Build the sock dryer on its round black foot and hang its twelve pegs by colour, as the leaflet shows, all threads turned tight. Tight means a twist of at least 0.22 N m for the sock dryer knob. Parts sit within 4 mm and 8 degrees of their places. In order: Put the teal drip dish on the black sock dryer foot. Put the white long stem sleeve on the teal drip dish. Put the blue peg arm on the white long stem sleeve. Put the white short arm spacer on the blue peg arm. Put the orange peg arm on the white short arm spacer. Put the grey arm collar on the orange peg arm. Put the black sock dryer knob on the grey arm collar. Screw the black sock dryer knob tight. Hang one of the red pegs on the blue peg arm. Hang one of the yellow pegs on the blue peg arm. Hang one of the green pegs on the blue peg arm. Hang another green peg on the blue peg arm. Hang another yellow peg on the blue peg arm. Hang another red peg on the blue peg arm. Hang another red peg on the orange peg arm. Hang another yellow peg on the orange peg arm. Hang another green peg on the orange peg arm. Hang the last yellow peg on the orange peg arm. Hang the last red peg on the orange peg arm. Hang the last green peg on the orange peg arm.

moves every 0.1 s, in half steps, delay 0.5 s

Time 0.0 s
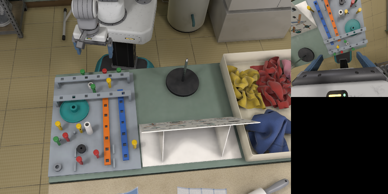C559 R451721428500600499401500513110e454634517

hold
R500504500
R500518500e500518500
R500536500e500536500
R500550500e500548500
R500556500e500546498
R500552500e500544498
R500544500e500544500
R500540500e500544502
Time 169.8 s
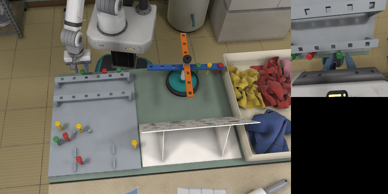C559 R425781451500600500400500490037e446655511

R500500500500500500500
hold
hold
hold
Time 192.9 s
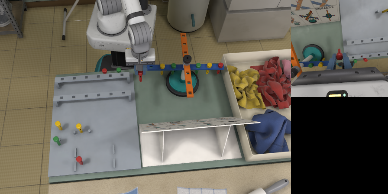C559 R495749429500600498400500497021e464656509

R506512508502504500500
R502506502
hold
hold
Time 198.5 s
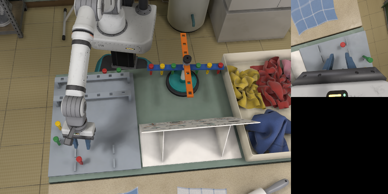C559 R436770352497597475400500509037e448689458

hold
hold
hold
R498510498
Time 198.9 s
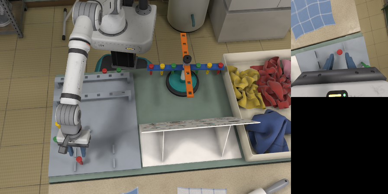C559 R433773348498597474400500508037e445696453

R498520496
R498532494
R500536492
R500532492
R500522494498500502500
R500510498
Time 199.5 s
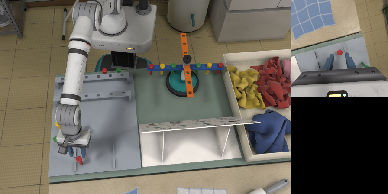C559 R433774347498596474400500508037e445696453

R500504500500500500500
hold
R500500500500500500463
hold
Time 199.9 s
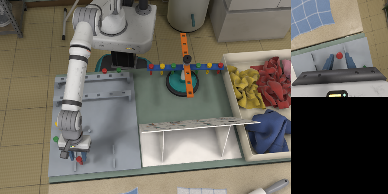C559 R433781346498596474400500508037e445700450

hold
hold
hold
hold
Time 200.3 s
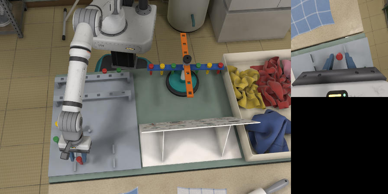C559 R433782345497596473400500508037e445701450

hold
hold
R502486504
R508474512
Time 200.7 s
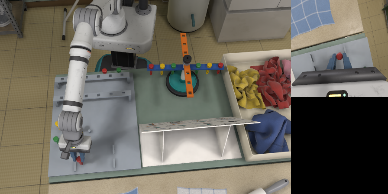C559 R433782345497596473400499508021e445700450

R529466540
R551468565
R565468583500498500500
R569468587
R569470587502498500500
R569470587502498500500
R569470587
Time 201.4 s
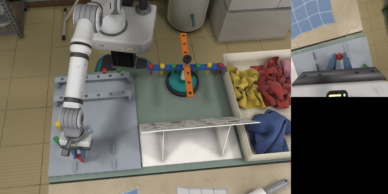C559 R435778349497596473400499508021e446695453

R567470587
R567470587500498500500
R567470587
R569468585502498500500
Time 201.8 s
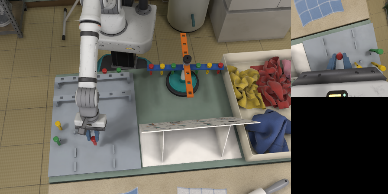C559 R449772365497596473400499507021e453679467

R569468585502498498500
R569468585
R567468587500498500500
R567466587
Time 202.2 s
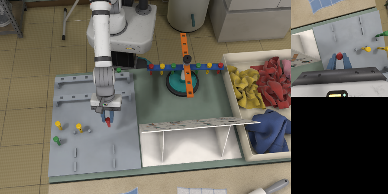C559 R463766383498596472400499506021e459668482

R567466585502498500500
R565466585
R565466585502498498500
R567464585
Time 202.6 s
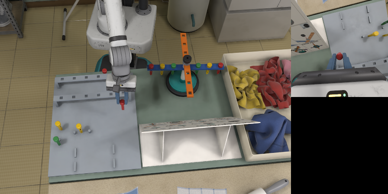C559 R477760400498596472400500505021e462660497

R567462585500498500500
R565462585
R565462587502498500500
R565466587
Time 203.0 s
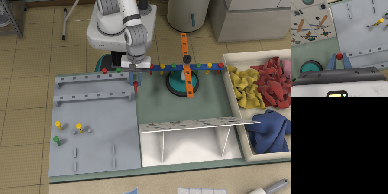C559 R490753418498596472400499504021e463655512

R569470587502496498500
R569476587
R569482587
R571488589
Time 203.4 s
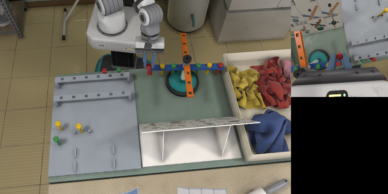C559 R504746435499596472400499503021e461653525

R573492589502498500500
R573494589
R569496587500498500500
R565498581
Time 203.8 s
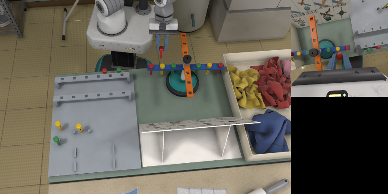C559 R516740451500596472400500501021e457652533

R555500569502498498500
R539508543
R520516522
hold
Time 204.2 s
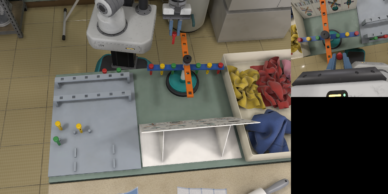C559 R531738471500596472400500500021e457652534

R502504502
hold
hold
hold
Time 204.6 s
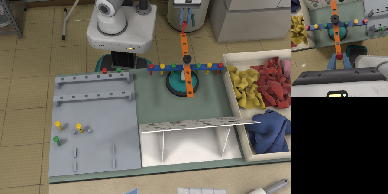C559 R542738485501596473400500499021e460652533

hold
hold
R500510498
R500520498498498502500
R500528498
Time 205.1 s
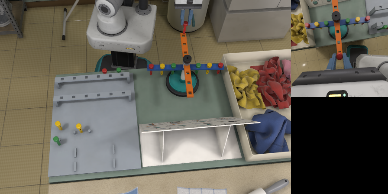C559 R543740486501596473400501499021e461652533

R502528500
R500536500
R500544500
R500548500
R500548500
R498538500
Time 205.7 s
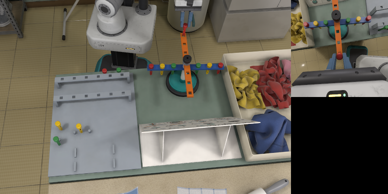C559 R543743486500596472400500498021e462653532

R498524500
R500510502
hold
R500500500
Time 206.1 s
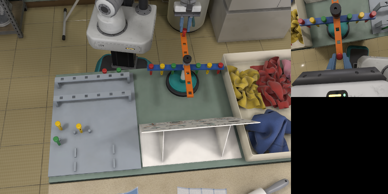C559 R543750486500596472400500498021e466653531

hold
hold
hold
R500500500500500500512
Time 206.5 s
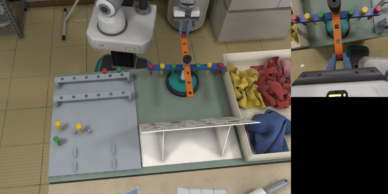C559 R543757486500596472400500498021e469653530

hold
hold
hold
hold
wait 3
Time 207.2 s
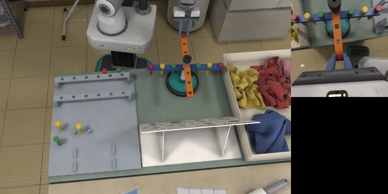C559 R543757486500596472400500498028e469653530

R500484504
R498468504
R484446488
R464438467502502500504
R441454441504502500500
R427482427506502500500
R419508419506502500500
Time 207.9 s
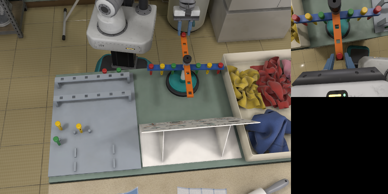C559 R543755486500596472400500498033e468653530

R417518419506502500500
R417524421506502502500
R417524421504502502500
R417526421504502502500
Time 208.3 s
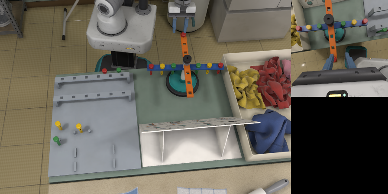C559 R535746478500597474400500499037e460652533

R415524421504502500500
R417524419504502500500
R417524419504504502500
R415526421506504502500
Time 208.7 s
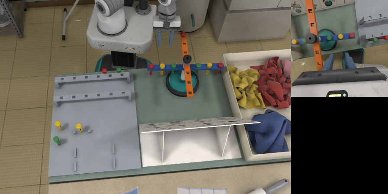C559 R518749462500598479400500500037e457652533

R415526421506502502500
R415524421504502500500
R415524421504502500500
R415524421504502502500
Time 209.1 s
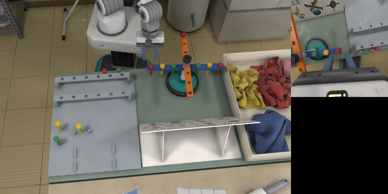C559 R503753448500598482400501501037e459653528

R415524421506502502500
R415522423506502502500
R415522423506502500500
R415524423504502500500
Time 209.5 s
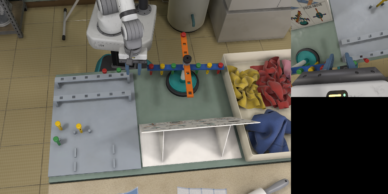C559 R484758430500599486400500503037e461654517

R413524423504502502500
R413522423504502502500
R415520423504502500500
R415520423506502500500
